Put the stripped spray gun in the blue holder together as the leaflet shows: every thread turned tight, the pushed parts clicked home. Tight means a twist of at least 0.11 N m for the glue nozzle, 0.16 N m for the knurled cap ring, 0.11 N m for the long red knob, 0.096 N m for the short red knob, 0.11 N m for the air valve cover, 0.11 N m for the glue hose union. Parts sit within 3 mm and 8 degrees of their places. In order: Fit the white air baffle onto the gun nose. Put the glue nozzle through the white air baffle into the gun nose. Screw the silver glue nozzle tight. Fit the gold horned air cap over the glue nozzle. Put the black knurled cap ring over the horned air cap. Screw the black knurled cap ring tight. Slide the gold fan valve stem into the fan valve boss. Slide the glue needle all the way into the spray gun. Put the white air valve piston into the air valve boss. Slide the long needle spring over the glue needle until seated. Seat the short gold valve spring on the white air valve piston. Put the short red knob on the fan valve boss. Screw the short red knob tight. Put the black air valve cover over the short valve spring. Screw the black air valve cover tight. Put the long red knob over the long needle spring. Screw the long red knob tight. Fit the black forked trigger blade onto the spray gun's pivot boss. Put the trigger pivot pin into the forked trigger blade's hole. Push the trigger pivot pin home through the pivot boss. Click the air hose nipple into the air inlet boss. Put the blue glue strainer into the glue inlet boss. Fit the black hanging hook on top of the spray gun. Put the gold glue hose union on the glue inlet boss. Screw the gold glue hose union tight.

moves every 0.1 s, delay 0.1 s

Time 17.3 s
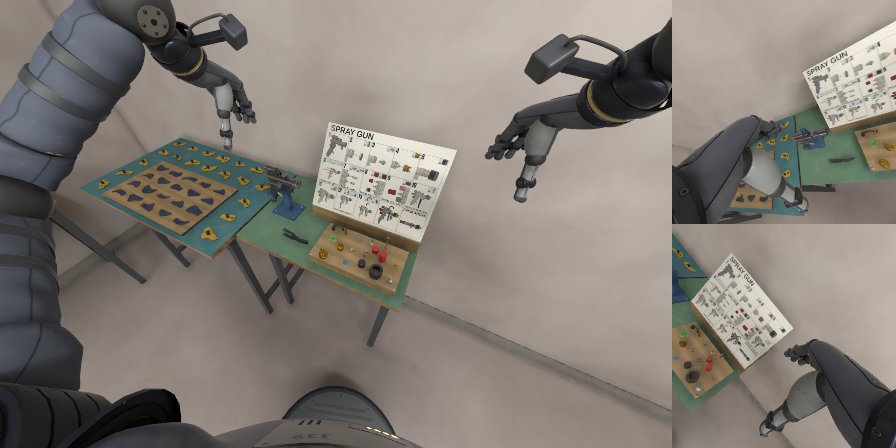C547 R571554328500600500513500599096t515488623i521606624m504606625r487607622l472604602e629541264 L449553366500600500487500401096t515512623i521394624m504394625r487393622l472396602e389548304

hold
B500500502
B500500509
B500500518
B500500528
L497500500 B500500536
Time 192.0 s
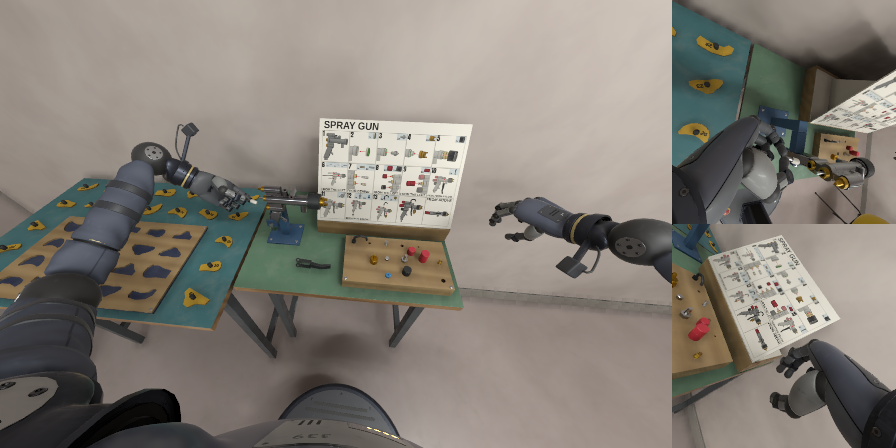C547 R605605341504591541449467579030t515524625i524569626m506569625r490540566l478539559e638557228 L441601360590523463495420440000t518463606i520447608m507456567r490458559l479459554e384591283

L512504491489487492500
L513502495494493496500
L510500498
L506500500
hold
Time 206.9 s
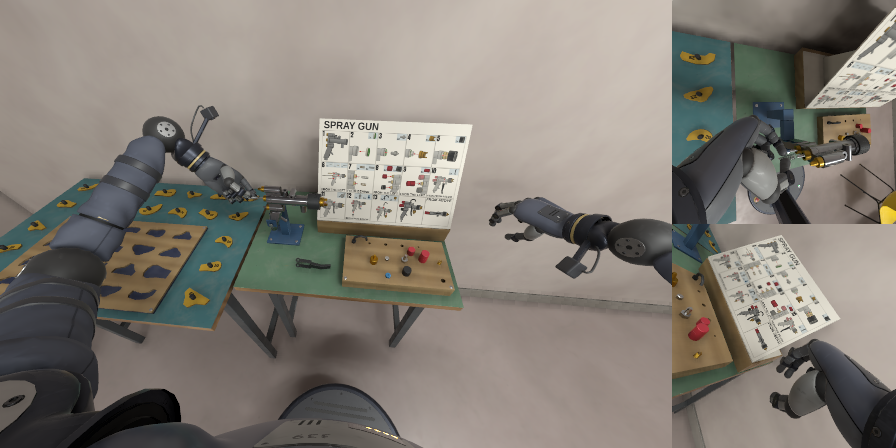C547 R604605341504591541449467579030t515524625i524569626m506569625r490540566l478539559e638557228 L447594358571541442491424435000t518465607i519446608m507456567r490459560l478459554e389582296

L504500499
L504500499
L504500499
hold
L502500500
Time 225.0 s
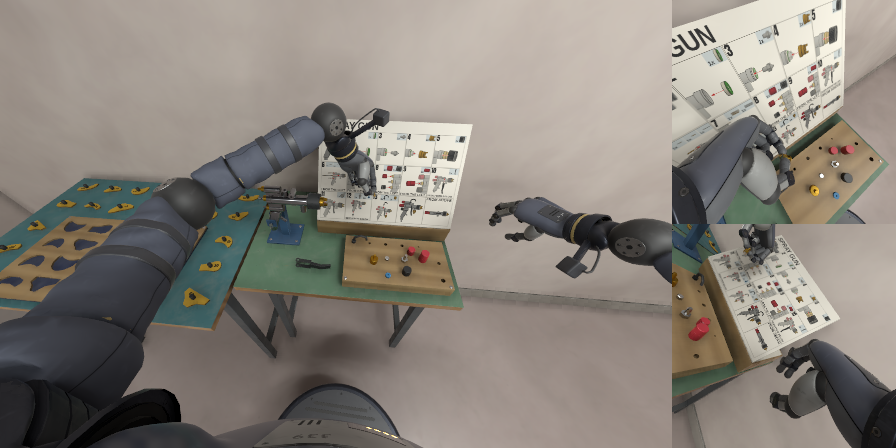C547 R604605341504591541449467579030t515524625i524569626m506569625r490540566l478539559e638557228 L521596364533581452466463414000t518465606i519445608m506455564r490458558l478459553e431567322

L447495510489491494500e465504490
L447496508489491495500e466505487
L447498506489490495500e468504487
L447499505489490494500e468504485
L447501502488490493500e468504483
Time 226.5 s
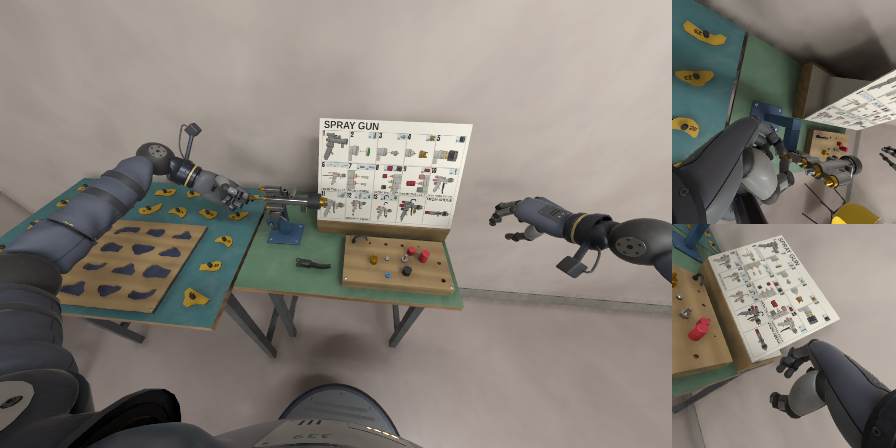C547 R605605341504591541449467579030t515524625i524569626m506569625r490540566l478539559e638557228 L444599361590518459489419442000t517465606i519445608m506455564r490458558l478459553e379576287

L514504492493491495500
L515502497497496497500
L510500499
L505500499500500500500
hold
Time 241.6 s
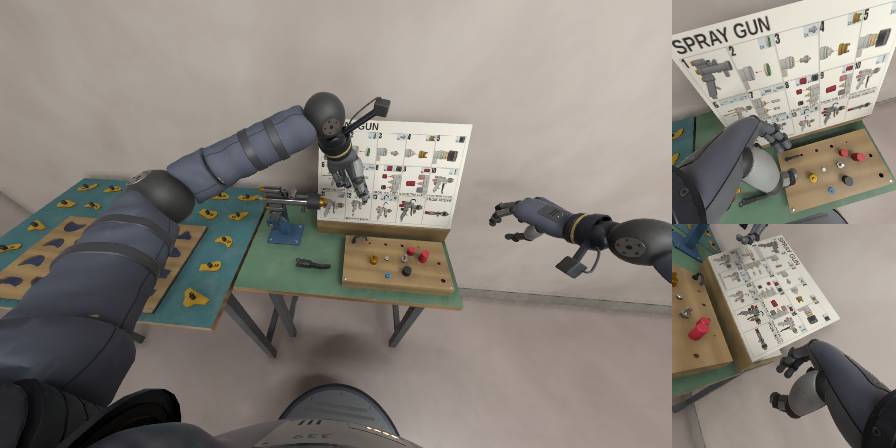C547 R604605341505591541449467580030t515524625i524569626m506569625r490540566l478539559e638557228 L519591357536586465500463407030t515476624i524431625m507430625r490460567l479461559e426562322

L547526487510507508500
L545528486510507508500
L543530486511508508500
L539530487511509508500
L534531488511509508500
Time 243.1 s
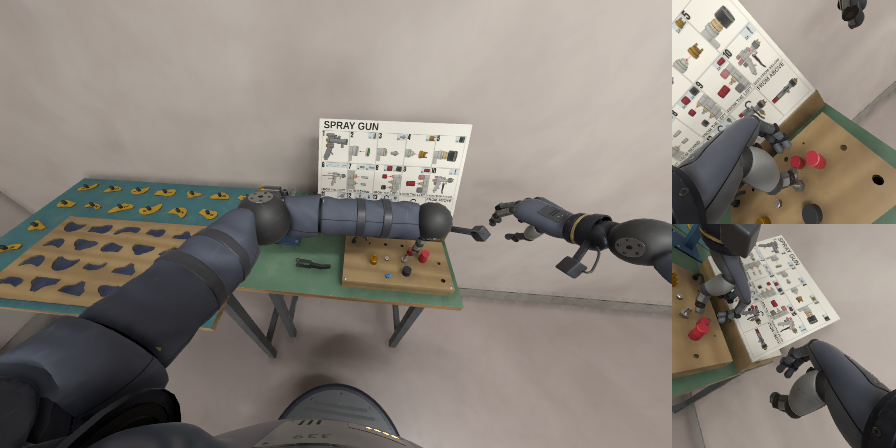C547 R605605341504591541449467579030t515524625i524569626m506569625r490540566l478539559e638557228 L555626346500600500473500404030t515476624i524431625m507430625r490460567l479461559e467572319

hold
L499506500
L499512500
L499515501
L499515501t500496500i500504500m500504500
L500512500t500495500i500505500m500505500
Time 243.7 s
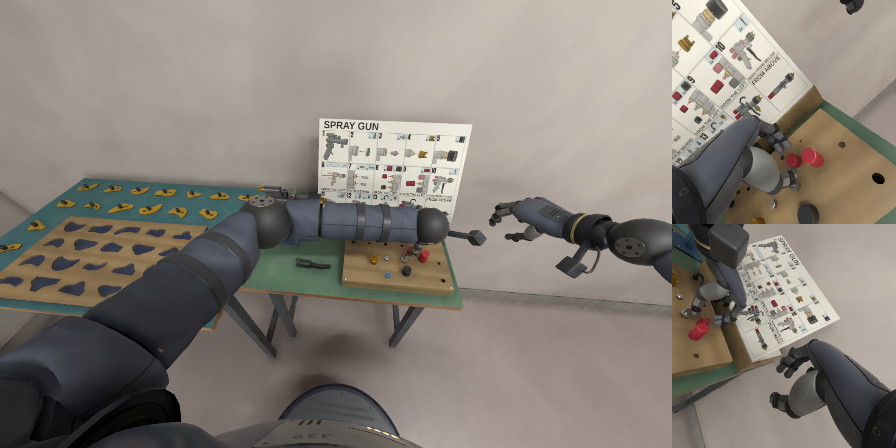C547 R604605341504591541449467579030t515524625i524569626m506569625r490540566l478539559e638557228 L555630346500600500473500404030t515476624i524431625m507430625r490460567l479461559e467574318

L500507500t500495500i500505500m500505500
Lt500495500i500505500m500505500
Lt500496500i500505500m500505500
Lt500496500i500506500m500505500
Lt500501500i500501500m500505500
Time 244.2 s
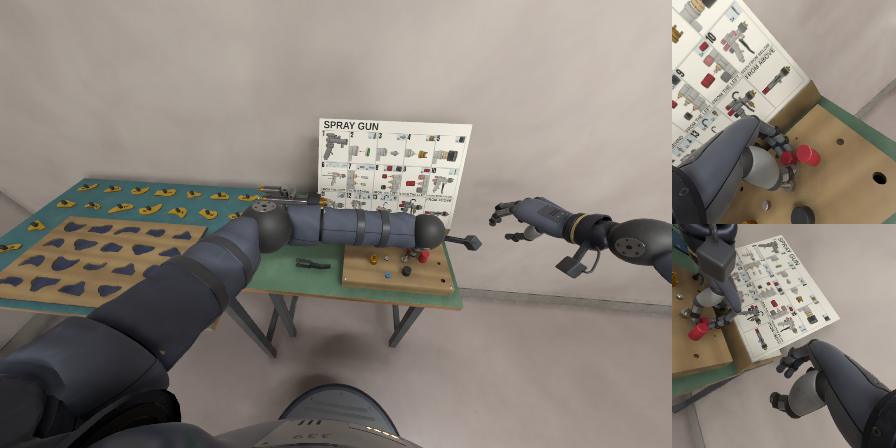C547 R604605341504591541449467579030t515524625i524569626m506569625r490540566l478539559e638557228 L555634346500600500473500404016t515469625i524438626m507438626r490460567l479461559e467576317

Lt500496499i500502499m500502499r500500499
Lt501488497i499505498m499503498r500500497l500500499
Lt502482495i499507498m499505497l500500497
Lt502484495r500500497
Lt502485495i498509497m500508497r500500497l501500497
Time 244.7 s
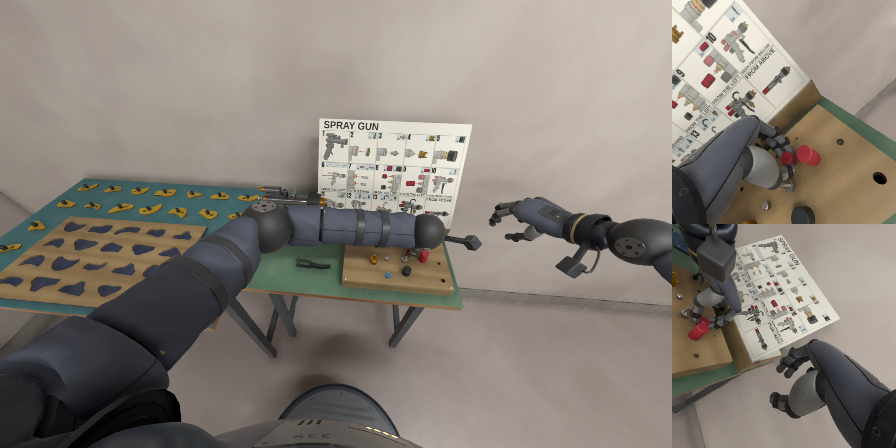C547 R604605341504591541449467579030t515524625i524569626m506569625r490540566l478539559e638557228 L555634346500600500473500404013t515467624i524439626m506440625r490460564l479460557e467576317

Li498510497r500500497
L499499500499500500500t501485495r500500497l501499498
L499491501497498498500t501484495r500500497l500500498
L496482503494496496500l500500498
L488474508490493492500r500499497l500500498e481491508
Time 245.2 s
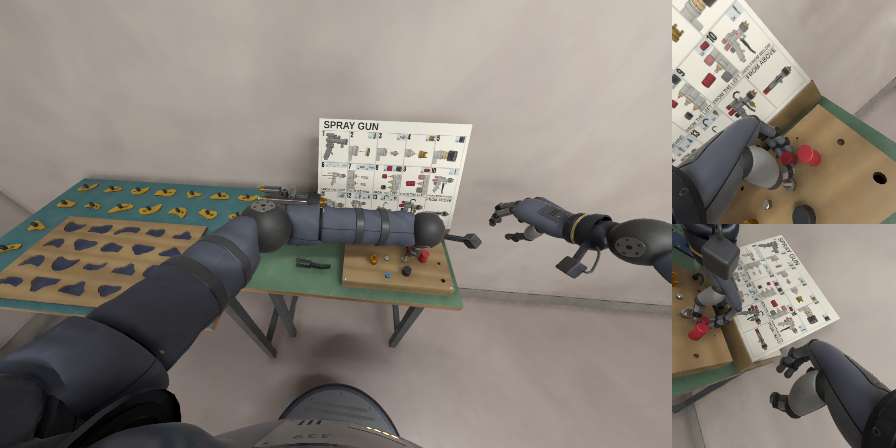C547 R604605341504591541449467579030t515524625i524569626m506569625r490540566l478539559e638557228 L555632346501600498474498403012t515467624i524440626m506440625r490460560l479460554e467576318

L480470514486490488500t502483494l500499498
L469469521484490486500
L461471524485491486500
L456474524487491486500m500508496r499499499l500499499
L455476523488492487500e452500499
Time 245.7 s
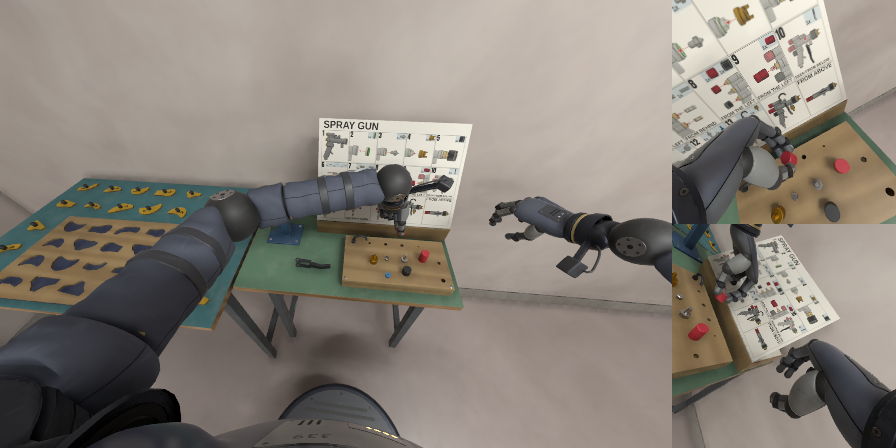C547 R604605341504591541449467579030t515524625i524569626m506569625r490540566l478539559e638557227 L543616354524594476487479403012t515467624i524440626m506440625r490459557l479459552e449573322

L454478522489493488500e455498497
L452480521490493488500r500498499e456500494
L450483518490493488500
L449483517491493489500
L449484515492493489500
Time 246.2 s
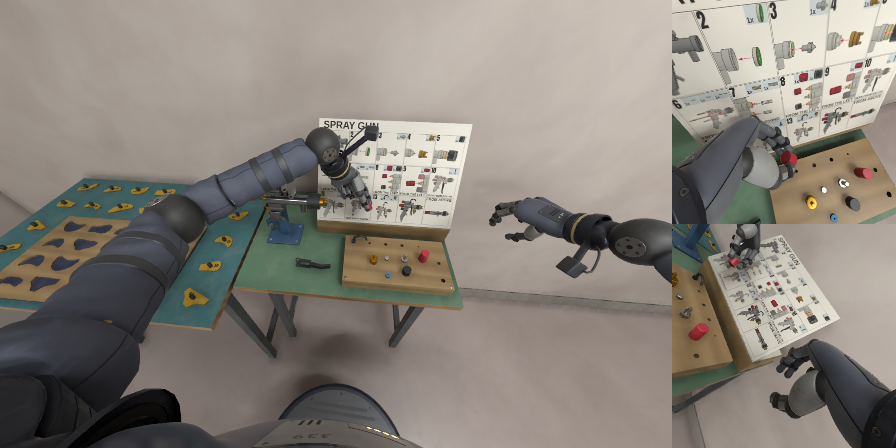C547 R604605341504591541449467579030t515524625i524569626m506569625r490540566l478539559e638557227 L518604365549579463494461408012t515467624i524440626m507440625r490457556l478458551e424574319

L448485513492494489500
L447487510492494489500
L447487508492493489500e465499482
L446488505492493489500
L446488503493493489500
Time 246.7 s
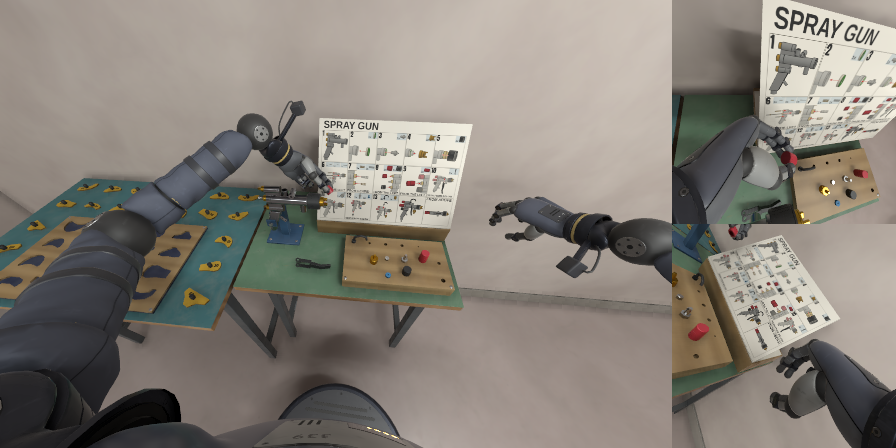C547 R604605341504591541449467579030t515524625i524569626m506569625r490540566l478539559e638557227 L490596372569560460496448414012t515467624i524440626m507440625r490457556l478458551e404575311

L446489499493492489500
L446490496492492488500
L446491492492491488500
L447492488492491488500
L451493483492490487500
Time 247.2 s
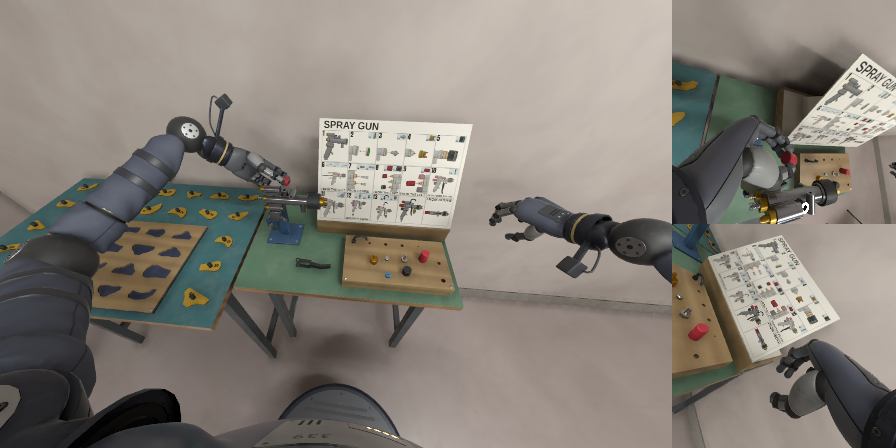C547 R604605341504591541449467579030t515524625i524569626m506569625r490540566l478539559e638557227 L461589371586538466497438422012t515467624i524440626m507440625r490457556l478458551e386576297

L457495479492489486500e469493459
L470497475491487484500
L484498473490487484500
L501499479491489488500
L514500489494493492500
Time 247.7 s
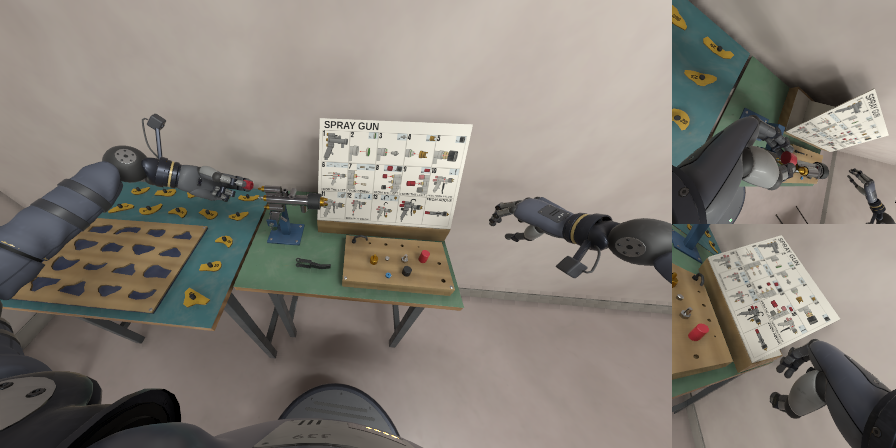C547 R605605341504591541449467579030t515524625i524569626m506569625r490540566l478539559e638557228 L442585360598508483495427432012t515467624i524440626m507440625r490457556l478458551e370572274

L516501496497497496500
L511501499t503483495i498510497m499508497
L505500500
hold
hold
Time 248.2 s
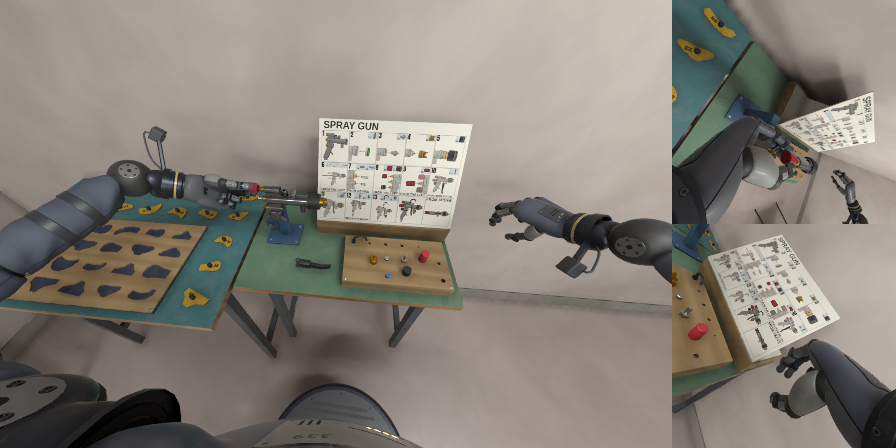C547 R604605341504591541449467580030t515524625i524569626m506569625r490540566l478539559e638557228 L448585357599500490494423436012t515467624i524440626m506440625r490457556l478458551e369571271

hold
hold
L501500500500500499500
hold
L502500499
L503500499
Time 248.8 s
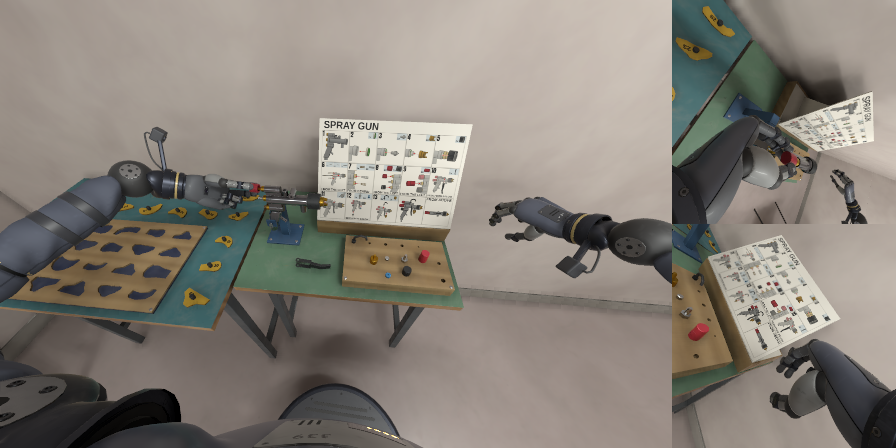C547 R604605341504591541449467579030t515524625i524569626m506569625r490540566l478539559e638557228 L448585357599499490493423436012t515467624i524440626m506440625r490457556l478458551e369571271

L504500500
L504500500
L503500500
L503500499501499499500
L503500499509499499500
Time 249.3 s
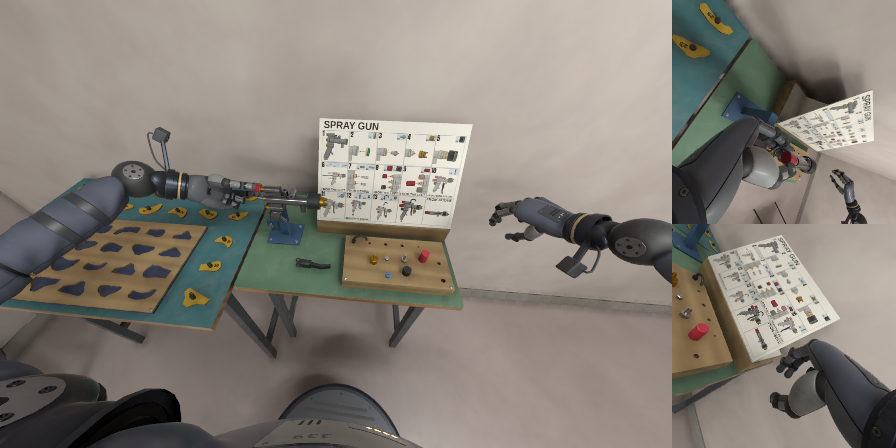C547 R604605341504591541449467579030t515524625i524569626m506569625r490540566l478539559e638557228 L450585357599499490493423436012t515467624i524440626m506440625r490457556l478458551e369572271

L503500499519500498500
L501500500527500497500
L501499500529500497500t501483494i498511496m500507497
L501499500520500498500
L501499500509500499500
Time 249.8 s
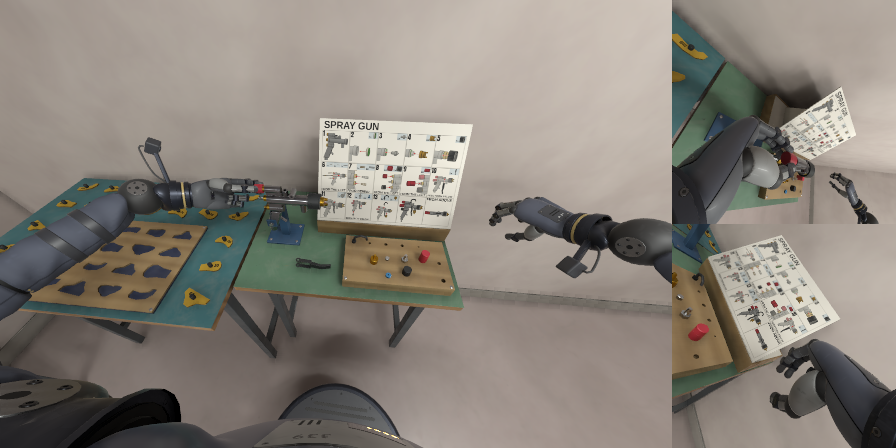C547 R605605341504591541449467579030t515524625i524569626m506569625r490540566l478539559e638557228 L451585357599499490491451413012t516467624i524440626m506440625r490457556l478458551e369576266

L501500500503500500500
hold
hold
L502500500t502480493m500508497
L503500500503499499500i497511496
L504499500520499497500
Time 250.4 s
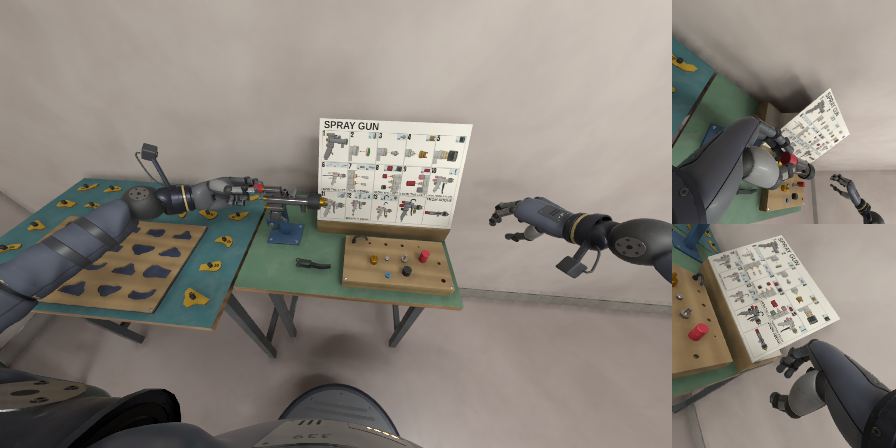C547 R605605341504591541449467579030t515524625i524569626m506569625r490540566l478539559e638557228 L451585357599499490490459409012t515468624i524441626m506440625r490457556l478458551e369578266

L503499500538500496500e523555490
L502500500548500496500
L502500499551499495500
L502500499551498495500e563564509
L502501500551499495500t502484495i499509497m500507497
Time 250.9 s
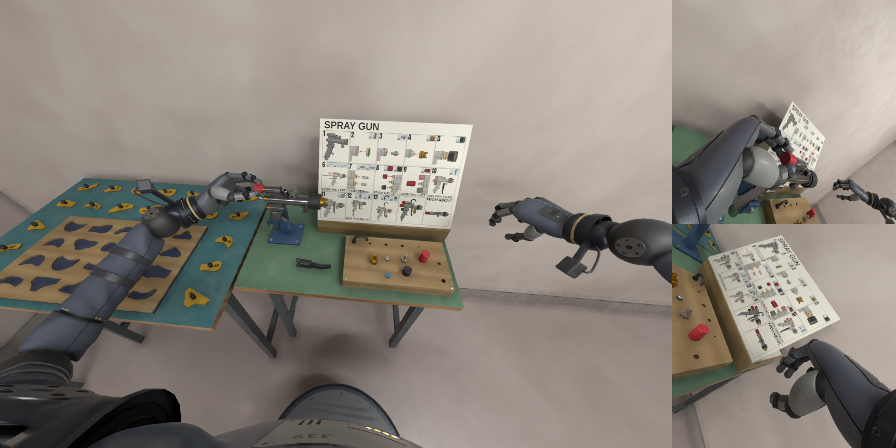C547 R605605341505591541449467579030t515524625i524569626m506569625r490540566l478539559e638557228 L451585357599499490490525404012t514468624i523441626m506440625r490457556l478458551e386607262

L502501500551500495500t501494498i500503499m500502499
L503501500546500495500t500501500i500499500m500499500
L503501500510500499500t499502500i499498500m500498500e519506509
L502501499468501503500t499503500i499497500m500497500
L500500498448501505500t499503500i499497500m500495500
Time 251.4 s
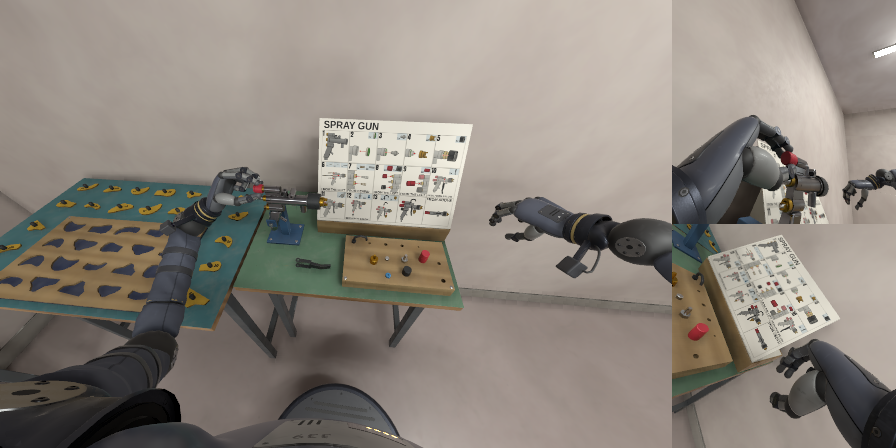C547 R604605341504591541449467580030t515524625i524569626m506569625r490540566l478539559e638557227 L451586357600499490496581442016t515470625i524438626m506439625r490457556l478458551e410620273

L499499498444500505500t500495500i500502499m500504500r500503510l501503509e434463471
L500499500442500505500i501502500m500505500
L501500501442501505500t501494500i501501500
L502500500444501505500t501496499i500501500m500502499
L500499500448500505500t502488496i499505498m500505497r500500499l500499499
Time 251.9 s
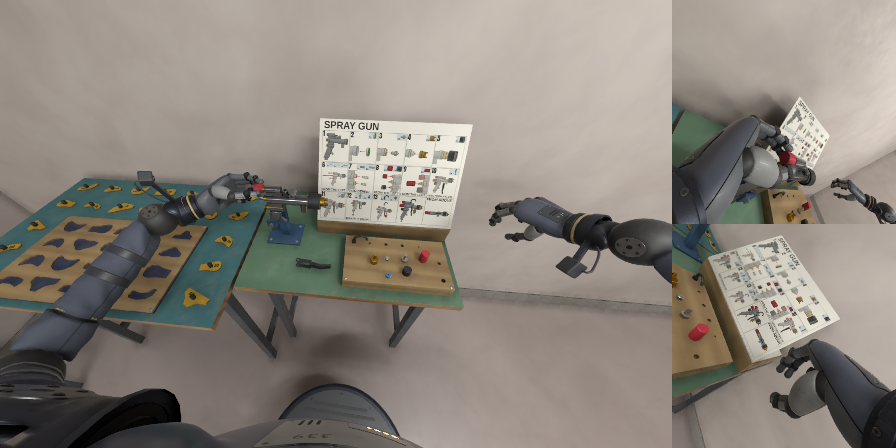C547 R605605341504591541449467579030t515524625i524569626m506569625r490540566l478539559e638557228 L452586357599498489489491401016t514469625i524437626m506439626r490460565l479461559e378597262

L498500500478499503500t503481493i499509497m499508496r500500497l501500497e487465507
L499500501519499499500t504479493i499509497m499510496l501500497
L499500501545500496500t504479493r500500497l501500497
L498500501554499494500m500509496r500500497
L498500501557498494500t502483494m500508496l500500498
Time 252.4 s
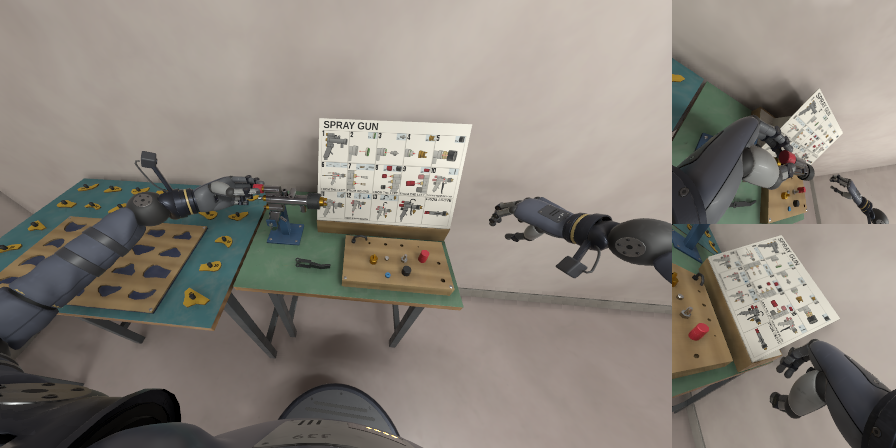C547 R604605341504591541449467579030t515524625i524569626m506569625r490540566l478539559e638557228 L452585357599499489489481402012t515467624i524439625m506440625r490460562l479461556e374590264

L498500501558498494500t502481493m500509496r500500497l500500498e573566512
L498500501558499494500t501489497i499505499m500505498r500500499l500500499
L498500501558499494500t500499500i500501500m500501500r500500501l500500501
L498500501536499495500t500501500i500499500m500499500
L499500500491500500500t499502500i500498500m500497500e491498493
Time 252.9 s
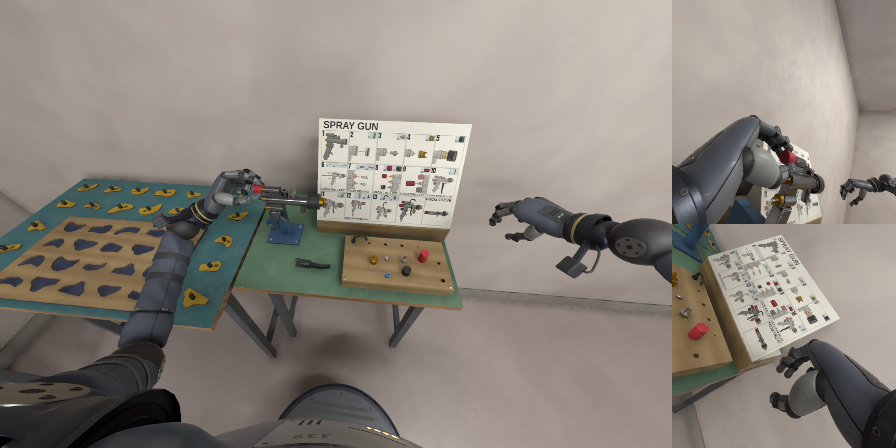C547 R604605341504591541449467580030t515524625i524569626m506569625r490540566l478539559e637557228 L451586357600500491494578437014t516468625i524438626m506440626r490460560l479461554e409621272

L499499499456501504500t499503500i500496500m500495500
L498499497444501505500t499504499i500495500m500494500r500500501l501500501
L499499498442501504500t500493500i500506500m500505500r500500505l500500504e428450477
L501499500442501505500t500493500i499506500m500505500
L502500501443501505500t500494500i499507500m500506500
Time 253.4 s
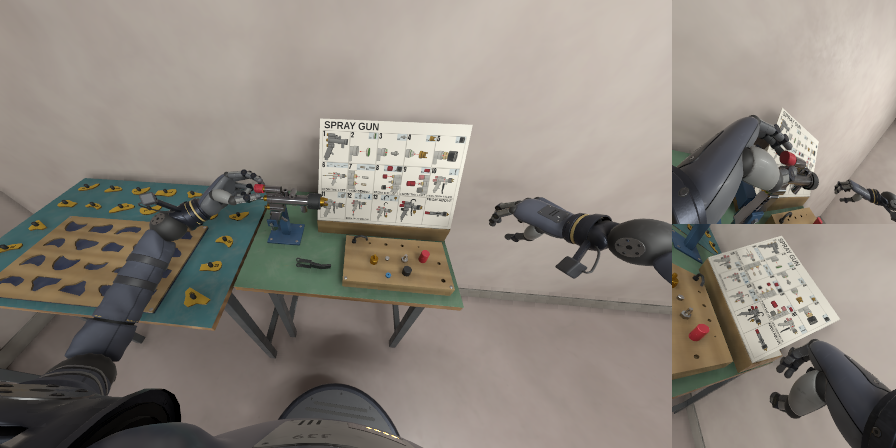C547 R605605341504591541449467579030t515524625i524569626m506569625r490540566l478539559e638557228 L452585357599498489490512401017t515469625i524437626m506437626r490460564l479461558e380600262

L501500500446500505500t501495498i499503499m500502499
L499500500460499504500t502487496i499506498m500505498r500499499l500500499
L499500500498499501500t503480493i499509497m500508496r500500497l501500497
L500500500534500497500t503477492i498510496m500510495
L499500501551500495500r500500497l501499497
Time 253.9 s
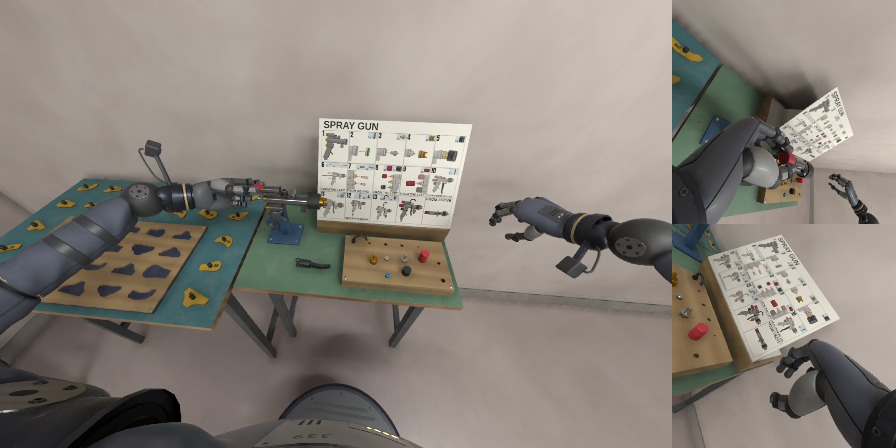C547 R604605341504591541449467579030t515524625i524569626m506569625r490540566l478539559e637557228 L452585357600498490491456411013t514467625i524440626m506440626r490460565l479461558e369580266

L498500501556498495500t503479492r500500497l501499498e555583492
L498500501557498494500r500500497l500500498
L498501501558498494500t502483494i499508497m499507497r500500498l500500498e572555519
L498501501558499494500t500494498i500503499m500503499r500500501l500500501
L498500501553499494500t499501500i500499500m500499500
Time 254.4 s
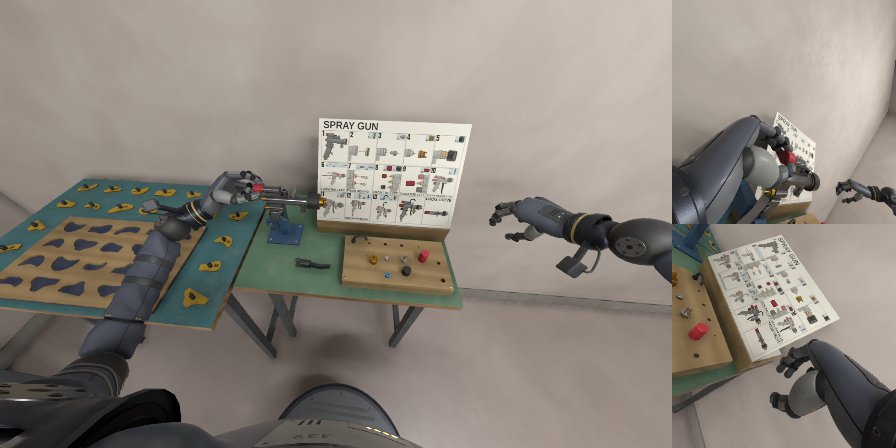C547 R604605341504591541449467579030t515524625i524569626m506569625r490540566l478539559e637557228 L451586357600499490492553416012t515467624i524439625m506440625r490460560l479460554e398617266

L498500501515500498500t499502500i499499500m500498500
L498499500470501502500t499503500i499498500m500497500e471494477
L498499498448501504500t499503500i500496500m500495500
L499499498443500505500t500498500i500501500m500504500r500500504l500501504
L501499500442500505500t500498500i500501500e426437484
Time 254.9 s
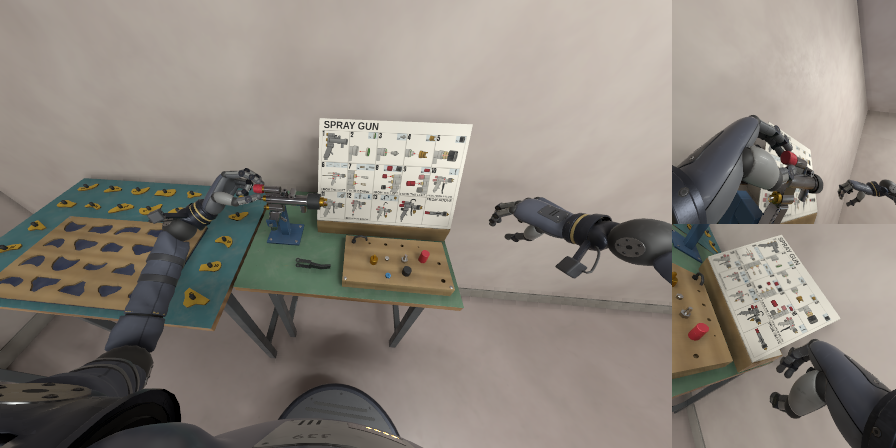C547 R604605341504591541449467579030t515524625i524569626m506569625r490540566l478539559e638557228 L451586357599499490492553416020t515471625i524436626m506436626r490460562l479460556e399617266

L502499501442501505500t500498500i500501500
L501500500444501505500t501495499i500502499m500501499
L499499500448500505500t502487496i499506498m500503497r500500498l500499498
L498499500478499502500t503482494i499508497m500506496r500500497l501500497
L499499501520499499500t504482494i499508498m500507497l501500497
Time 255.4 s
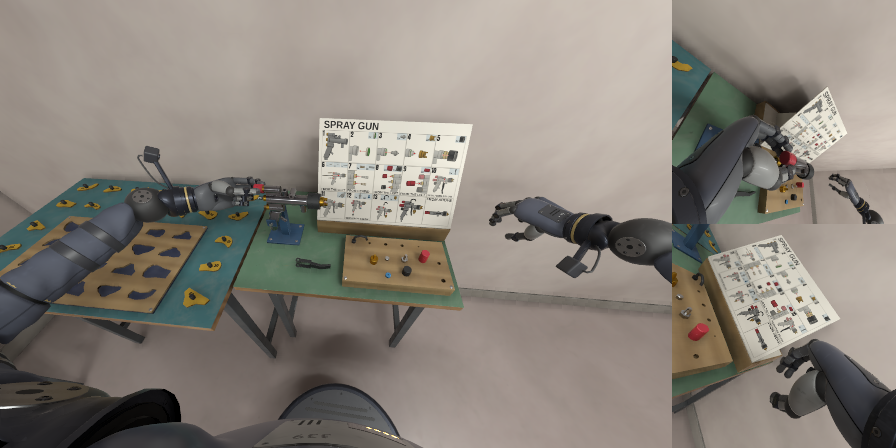C547 R605605341504591541449467579030t515524625i524569626m506569625r490540566l478539559e638557228 L452585357599498490490453412015t514469624i524438625m506440625r490460565l479461559e370579266

L499499501545500496500t504481494i499509498m499508497r500500497l501499497
L498499501554499495500i499509497r500500497l501500498
L498499501557498494500i498509497l500500498e564584497
L498500501558498494500r500500497l500500498
L498500501558499494500e571546526
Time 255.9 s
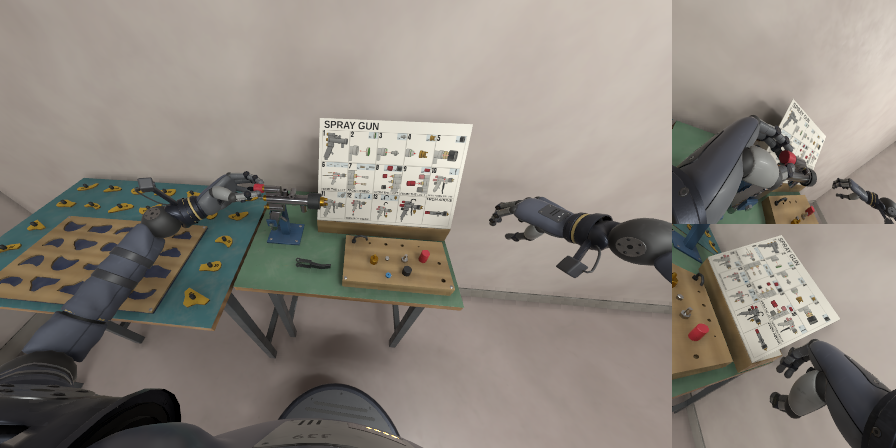C547 R605605341504591541449467579030t515524625i524569626m506569625r490540566l478539559e638557228 L452586357599499490490523403012t514467624i524439625m505441625r491460561l479461555e386608262

L497500501558499494500r499499497l500499498
L498500501548499494500
L498500500525500496500
L498500499507500498500m500505497r500499499l500499499
hold
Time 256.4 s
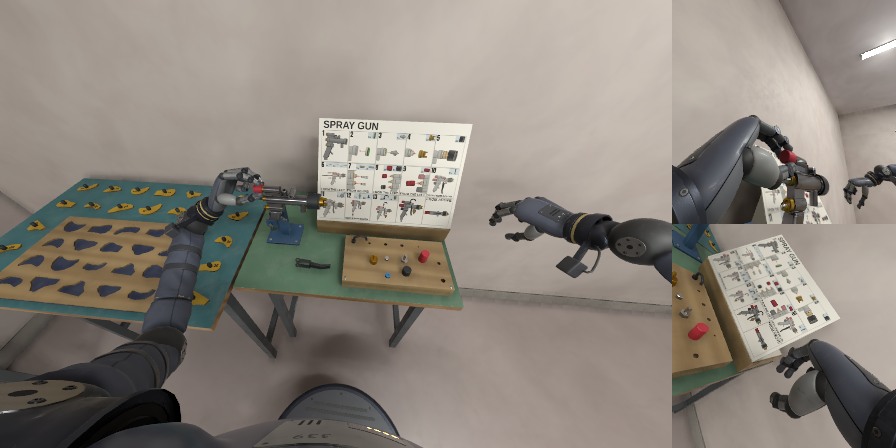C547 R604605341504591541449467580030t515524625i524569626m506569625r490540566l478539559e637557227 L452586357600499490497589455012t516467624i523438625m505441625r490459557l479459552e413620277

hold
L497499500t500490497i499506498m500503499
Lt500499500i500501500m500501500
Lt500501500i500499500m500499500
L498500500500500500500t500502500i500497500m500498500
Lt500503500i500496500m500496500
